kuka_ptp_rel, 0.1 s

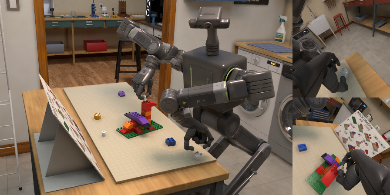R joints 133 27 -103 120 -100 69 -99, 441 -9 148, 0 0 -100, 95 30 0, 4, tips 18 33 106, 19 59 109, 6 45 63, -10 43 56, -22 42 51. L joints 124 44 -122 99 116 -110 -143, 413 318 48, 5 20 -98, 96 -26 0, 22, tips 16 -21 107, 17 -72 107, 6 -43 74, -10 -40 66, -21 -39 60. Torso joints 180. Base. Camera 1183 1042 642, -55 -76 -35, -82 57 4

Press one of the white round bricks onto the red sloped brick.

R: PTP_REL {A1 -0.19, A2 0.26, A3 -0.28, A4 0.80, A5 -1.27, A6 -0.31, A7 0.37}
R: GRIP(0.0)
L: GRIP(22.5)
